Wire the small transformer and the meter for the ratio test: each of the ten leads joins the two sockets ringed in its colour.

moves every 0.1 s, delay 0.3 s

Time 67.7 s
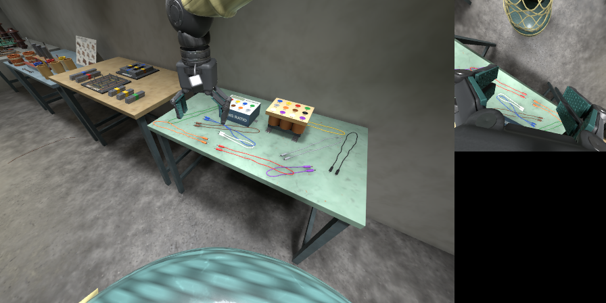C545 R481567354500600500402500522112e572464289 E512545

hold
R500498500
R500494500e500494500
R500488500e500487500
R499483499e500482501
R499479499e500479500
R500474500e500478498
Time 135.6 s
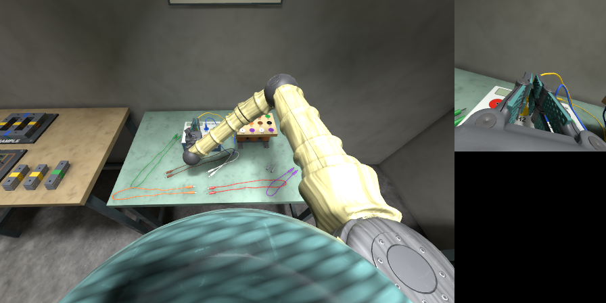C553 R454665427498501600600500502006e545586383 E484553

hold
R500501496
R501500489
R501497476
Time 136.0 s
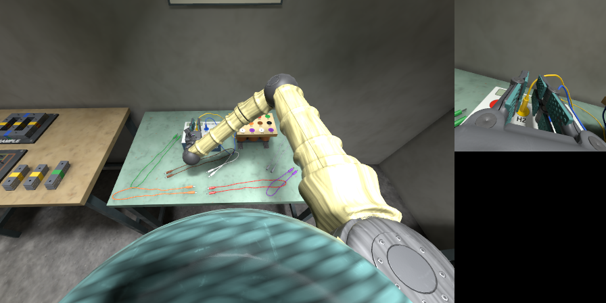C552 R453665426498501600600500502018e545586383 E484553

R501494462e495498500
R502488463
R505481478
R512475500496498501503
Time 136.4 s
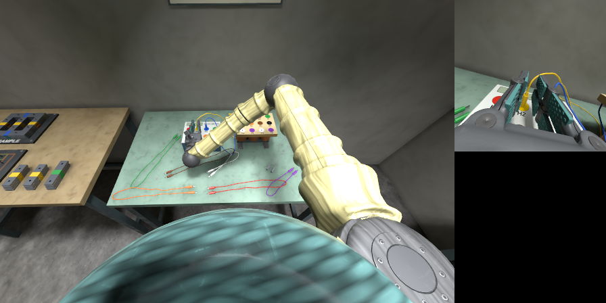C553 R454665421498501600600500502018e545586383 E484553

R522469521488494502500
R529469534480493505506
R531473539476493509500
R532478542473495512504
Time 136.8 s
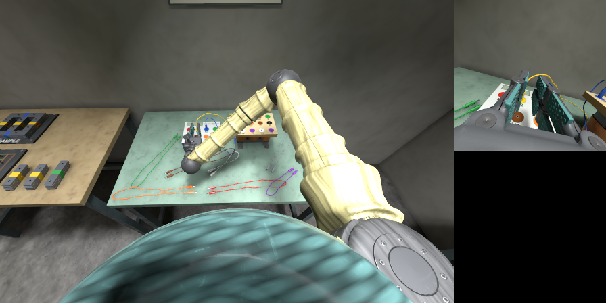C553 R457657412497504600600501503020e549580383 E484553

R533484545471498513500
R535492546469502514505e556476480
R535501544470507513500
R534508543470511512505
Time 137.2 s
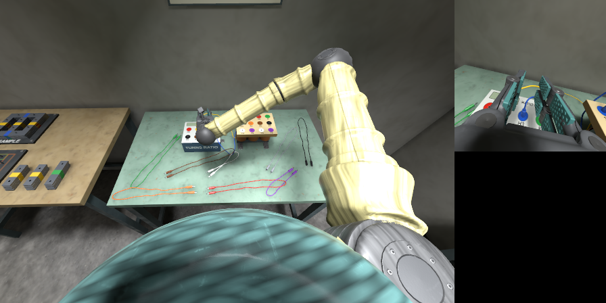C552 R469646428485535592598515510030e580563379 E484553

R531516540471515511500
R530521539473520510504
R530527538473524508500
R529531536474527507500
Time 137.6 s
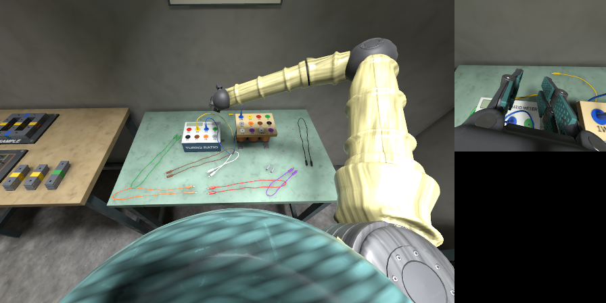C552 R484647447483569570593534489041e598556373 E484553

R528534535475530506500
R527535533476533506500
R525533531479536505500
R523532530482537504500
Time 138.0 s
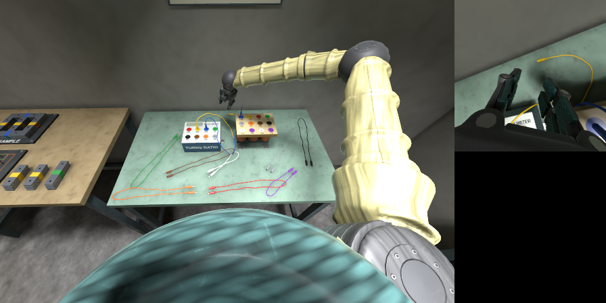C553 R500660466493592538573531439045e590563376 E484553

R521532529488539504500
R519531527494537503500
R514527519498524501500
R507522511500511500500
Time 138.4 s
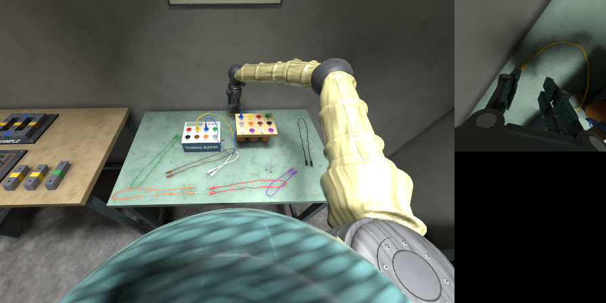C553 R509673478497599512534512407045e578574380 E484553

R502516505
R500511501
R500505499501500499500
hold
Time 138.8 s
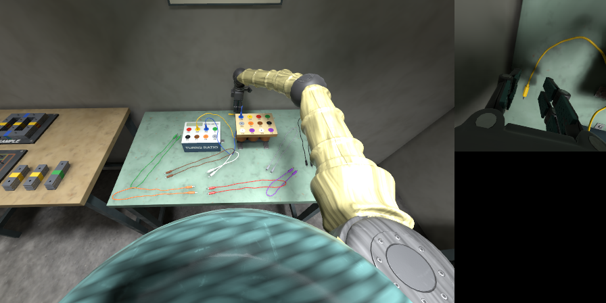C553 R515686487497600506496506400045e566587381 E484553

hold
hold
R497505499500500500471
R495511499
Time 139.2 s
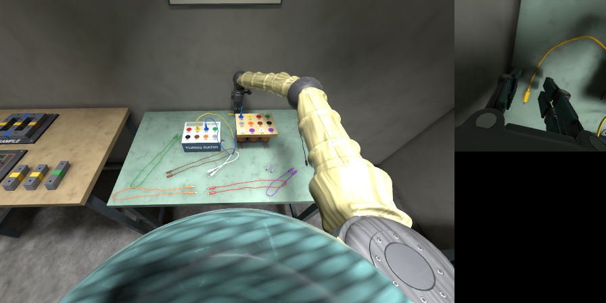C553 R516688487498600507496507400045e566588381 E484553

R495514499500499500500
R498513500
R500512500
R499512499
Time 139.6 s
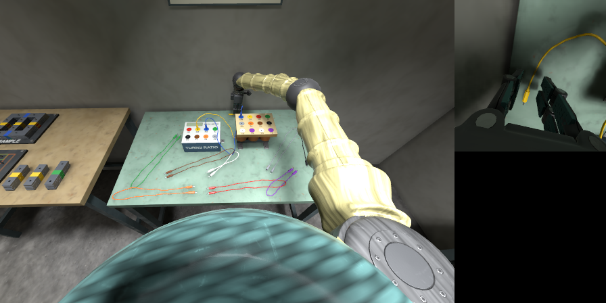C553 R515691487498600507496507400027e564590382 E484553

R499509500
R499507500
hold
hold
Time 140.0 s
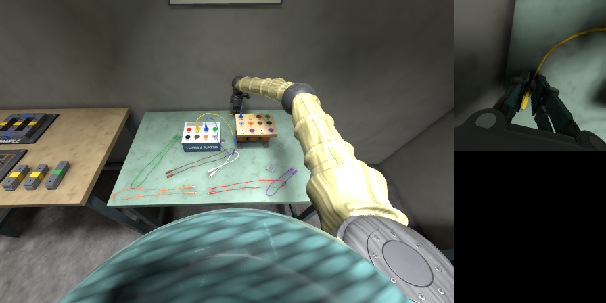C553 R514697487498600507497507400016e561594381 E484553

hold
R500502499501500501484
hold
R500503500500500500500
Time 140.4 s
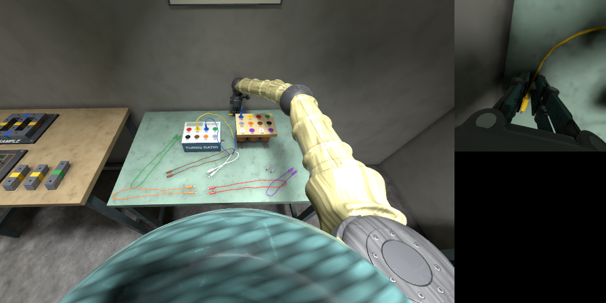C552 R514698487498600507497507400016e561595381 E484553

hold
hold
hold
R500495499
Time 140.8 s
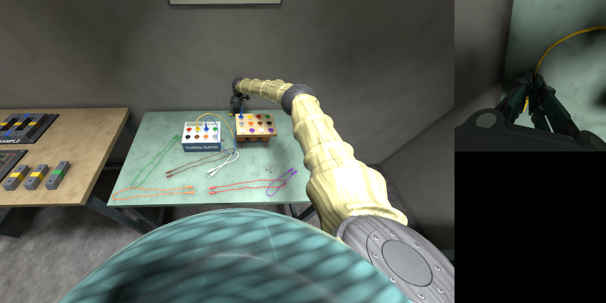C552 R514698487498600508497507400006e561595381 E484553

R501485498
R503469494503497500500
R505457490507494500500e546464497
R509452486512489499500
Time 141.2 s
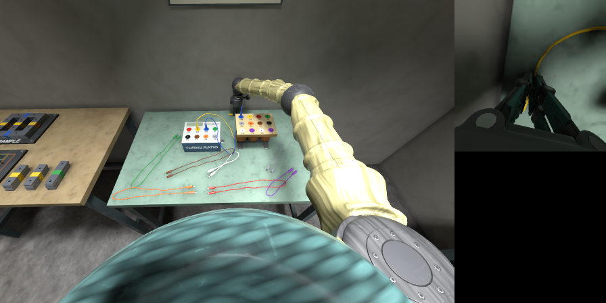C553 R514697487498600507497507400006e562594381 E484553

R510452485516484497500
R510451482519481496500
R510450478521480494500
R511448475523479492500
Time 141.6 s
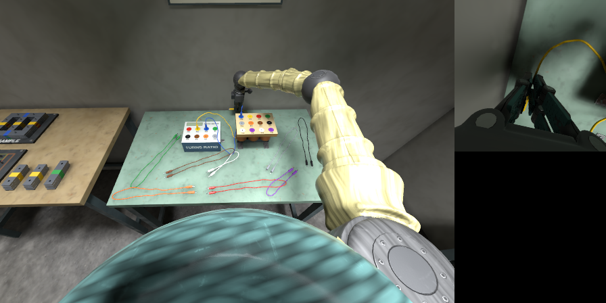C553 R517678482498598522510522403006e585573378 E484553

R512450473522480490500e547469475
R512454472522481488500e545479474
R512457471523482486500
R512460469524484484500
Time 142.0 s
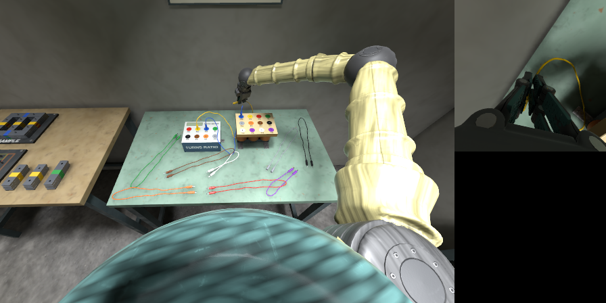C553 R521659474497588548537546419006e602559371 E484553

R512462467525485482500
R511465465527486479500
R510469465528487476500
R509481469528490473500
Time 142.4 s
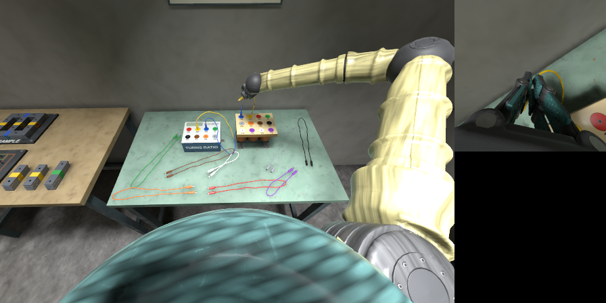C553 R526640461496567574566558452006e621551359 E484553

R506492473529492471500
R502509478526495469500
R499524482522497468500
R498534488515499476500
